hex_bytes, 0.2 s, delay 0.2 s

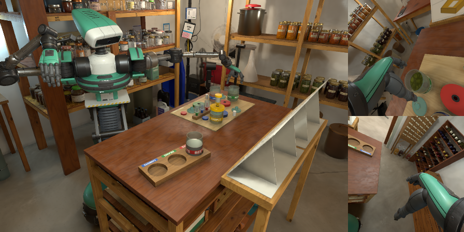R -527 327 1013, -1 100 0, 32 0 -95, 96, tips 15 -12 123, 21 106 124, 4 106 125, -13 107 122, -28 104 102. L 446 537 1628, 1 100 1, -99 1 -12, 92, tips 15 7 124, 24 -100 126, 6 -100 125, -10 -40 66, -22 -39 59. Base. Camera 686, 0 45 89, 100 0 0

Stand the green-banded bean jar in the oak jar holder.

80080080080080080000080080080080080080080080080080080080080080080080580A8B380080080013B7FF7E08007FF81A7F3800829800800800800800800800800800800
